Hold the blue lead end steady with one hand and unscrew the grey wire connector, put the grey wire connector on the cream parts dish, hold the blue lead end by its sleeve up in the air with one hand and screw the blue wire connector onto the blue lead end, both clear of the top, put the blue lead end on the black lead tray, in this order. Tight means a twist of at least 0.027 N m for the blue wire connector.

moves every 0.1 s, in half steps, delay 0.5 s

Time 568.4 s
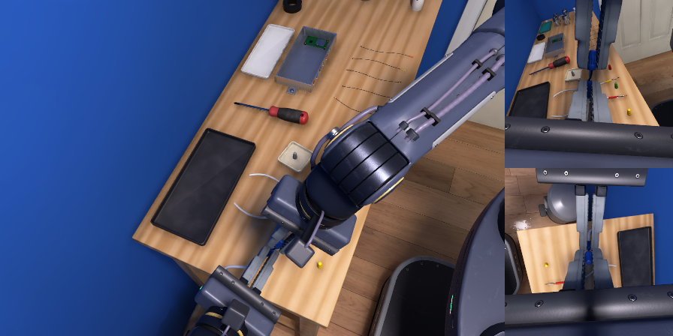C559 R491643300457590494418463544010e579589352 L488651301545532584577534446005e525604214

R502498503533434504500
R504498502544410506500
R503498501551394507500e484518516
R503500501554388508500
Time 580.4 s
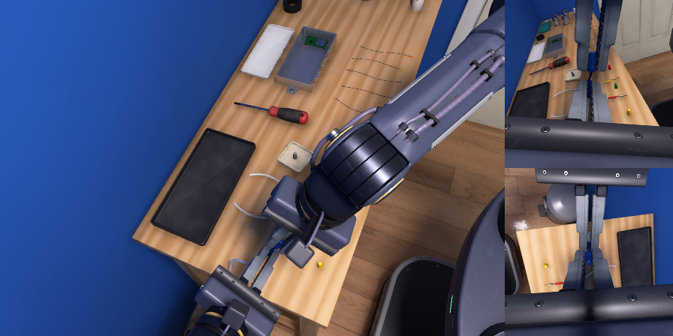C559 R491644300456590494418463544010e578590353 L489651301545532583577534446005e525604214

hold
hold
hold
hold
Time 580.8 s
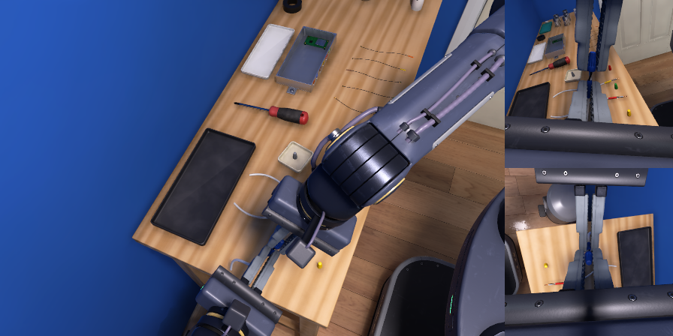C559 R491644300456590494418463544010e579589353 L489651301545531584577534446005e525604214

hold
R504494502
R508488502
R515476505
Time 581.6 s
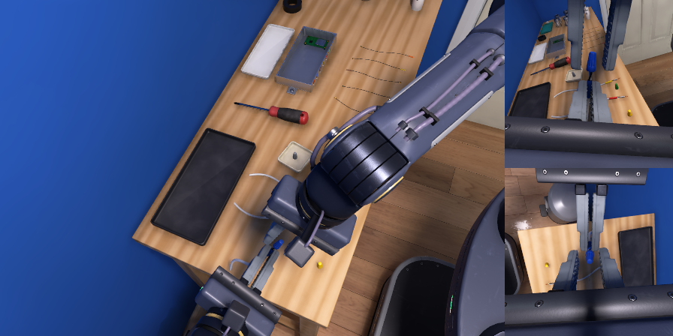C559 R491644300457590494418464544026e578590353 L488651301544531584578534447005e525604214

R565500566e569480549 L478514525500510547500
R572508573e579482550 L468518533500514558500
R569510573e583484541 L465520535499518564500
R557508559e572486527 L463520536497522565500
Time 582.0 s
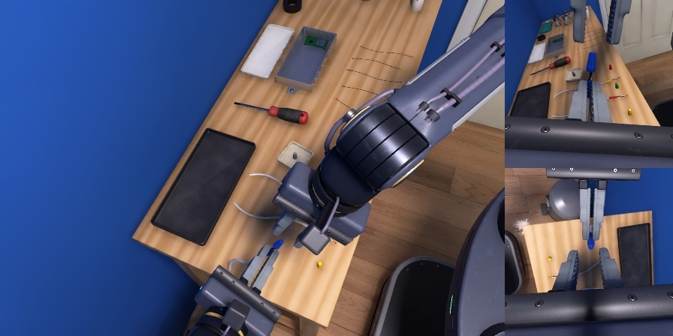C559 R497638303457590494418464544026e583587355 L488651301545532583576535446005e525604214

R542506543e551490516 L462520534497526565500
R526504524e528494509 L464520533496528563500
R512500512 L464520533493530562500
L464518533489532560500
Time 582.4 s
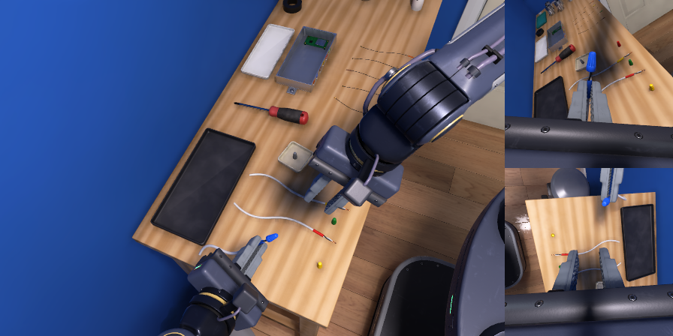C559 R509638317456590493418463544026e597583364 L483654306538546580556558440005e523604217

R503498501 L461520533488534558500
L461520533487536557500
L461518533485540556500
L462520534484542554500
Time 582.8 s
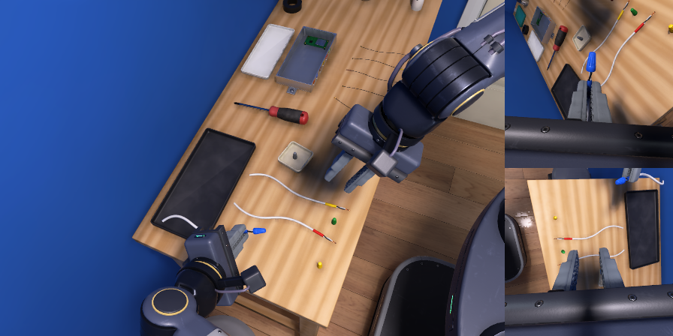C559 R516639324456590493418463544026e609580368 L476658312529562573519571432005e520605224

L462522534482542551500
L462526534479544547500
L461530533477546547500
L461532533475546543500
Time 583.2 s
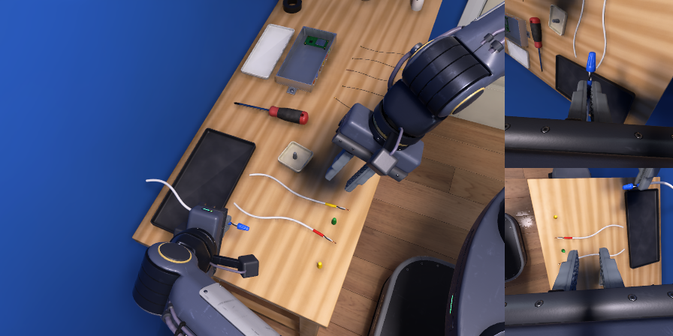C559 R517639324457590493418464544026e609580368 L466663320515578560467562428005e517606233

L460532534474548542500
L459532536470550539500
L460534534469550537500
L465536531470544532500
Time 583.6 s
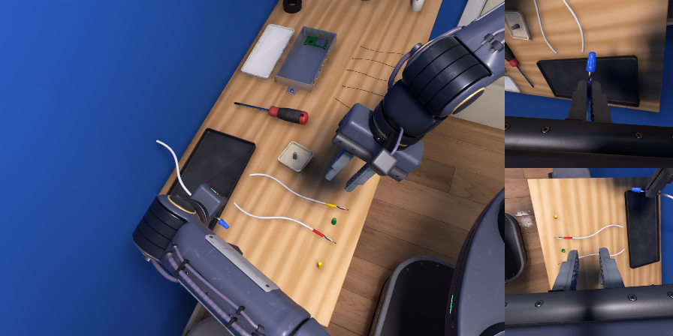C559 R517639325457590494418464544026e609580368 L458668327503589545429534439005e514609246

L469542523475536524500
L480552517484526516500
L491560508493512509500
L498556501498504504500
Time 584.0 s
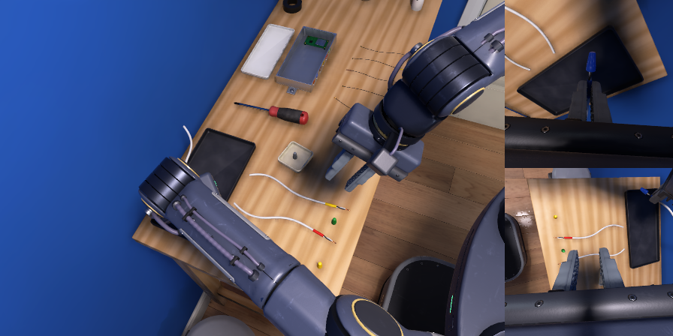C559 R517639325457590494418464544026e609580368 L449675334490595528406500465005e512615261

L502544499
L502524499e492518498
hold
hold
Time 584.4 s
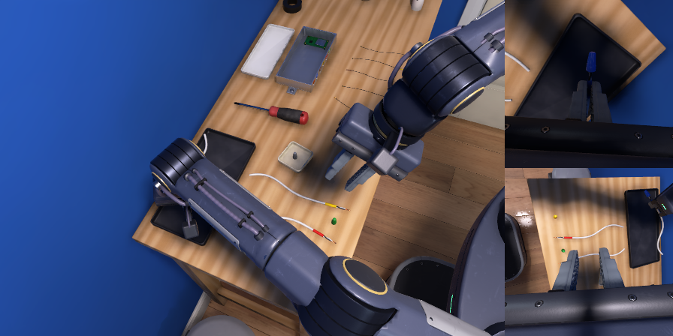C559 R517639325457590493418464544026e609580368 L444683338481597517402483488005e512624274

hold
hold
hold
hold
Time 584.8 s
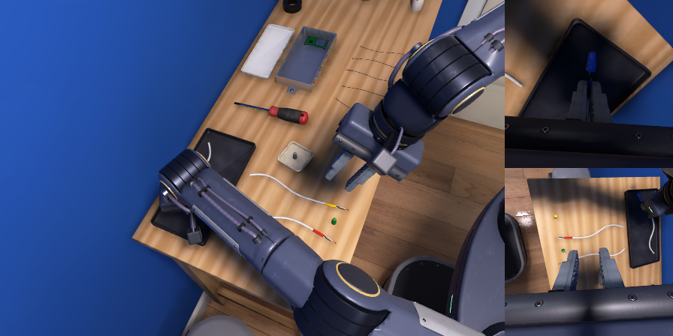C559 R517639325457590493418464544026e610580368 L443692339480597517402481490005e511627274

R501500497 L501498497
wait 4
L503502498
L504508500
L504514500
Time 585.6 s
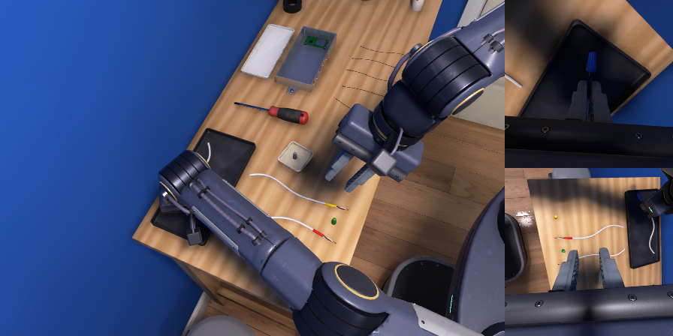C559 R517640324457590493418464544026e609580368 L443693338480597517402481490005e511628274

L504520500
L503520501
L503516501
L503510501
L503506498499500498510
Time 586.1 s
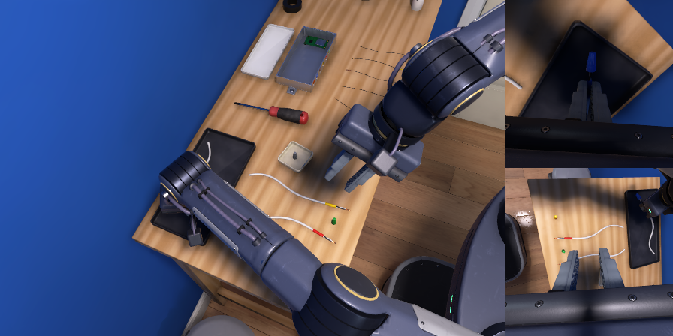C559 R517640324457590493418464544026e609580368 L443693338480596517402481490005e511628273

hold
L502498499500500500500
hold
hold
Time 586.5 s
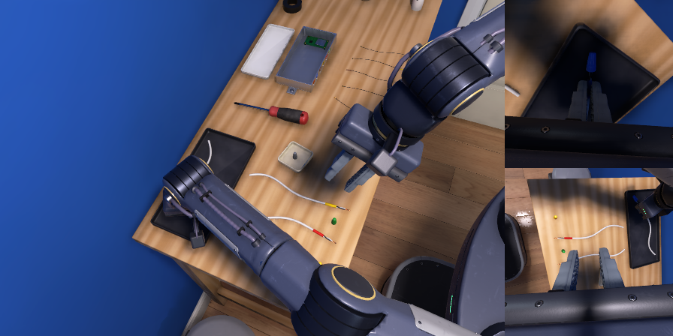C559 R517640324457590493418464544026e609580368 L443698339480597517402481490005e510629274

hold
hold
hold
L503490498
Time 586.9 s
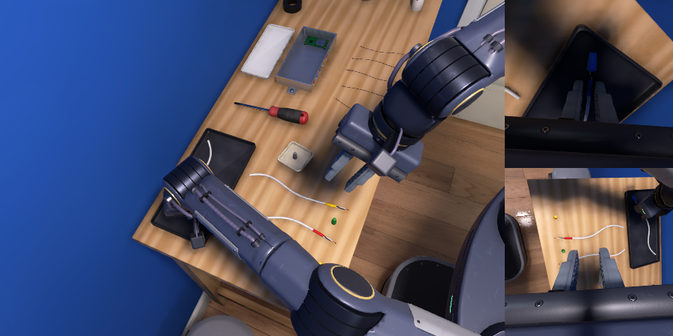C559 R517640324457590493418464544026e609580368 L444699338481597516402482490015e510630274

L505478497
L509458495
L514444492500500500525
L526430482
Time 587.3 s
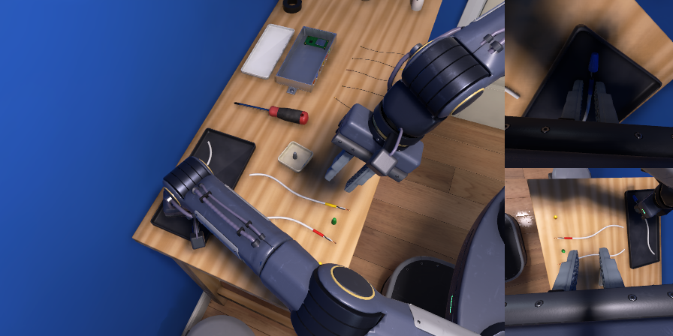C559 R517640324457590493418464544026e609580368 L443699338480597516402482490015e510630274

L542424473
L553420464
L555426463
L545442470
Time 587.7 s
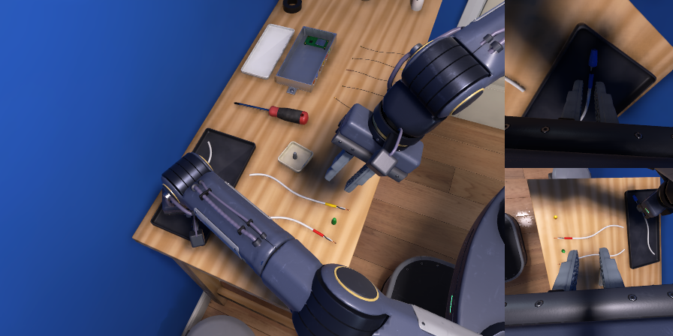C559 R517640324457590493418464544026e609580368 L444693338480597516402482490015e511627273

L533460480
L517480490
L507492496
hold
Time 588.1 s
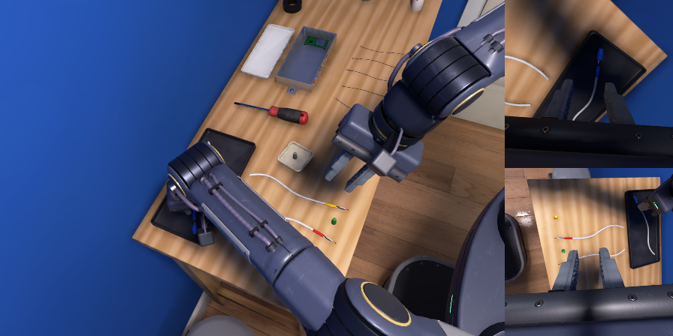C559 R517640324457590493418464544026e609580368 L453678332480597516402481490040e515614265

hold
hold
hold
hold
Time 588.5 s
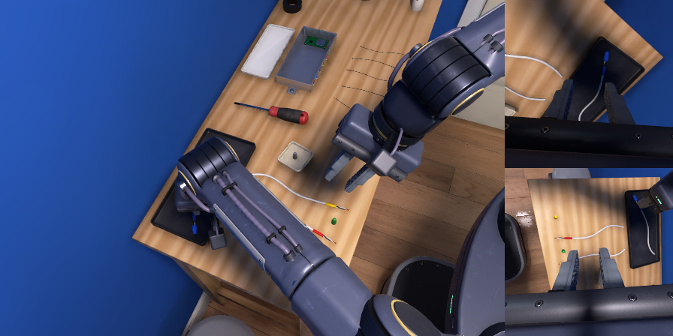C559 R517640324457590493418464544026e609580368 L458671329480597516402482490040e519605259

hold
hold
hold
hold
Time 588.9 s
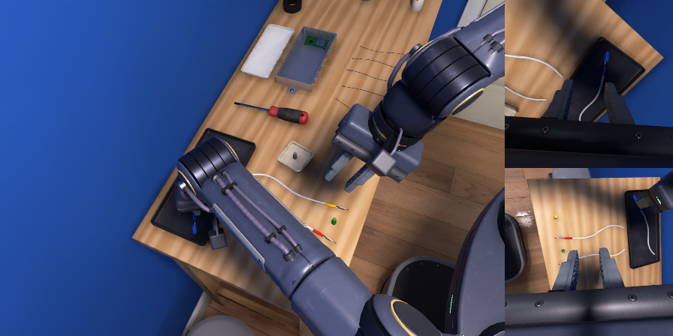C559 R517640324457590493418464544026e609580368 L458671329480597516402482490040e519605259

hold
L502498499
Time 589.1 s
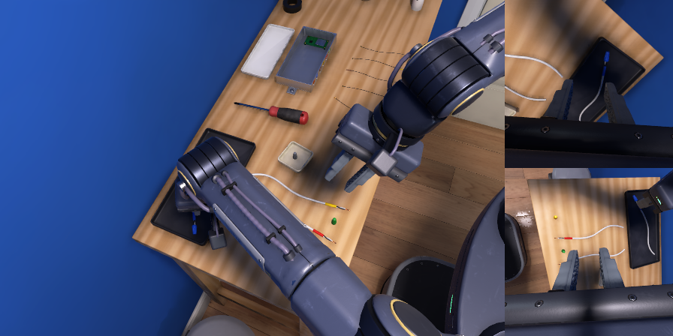C559 R517640324457590493418464544026e609580368 L458671329480597516402482490040e519605259

done
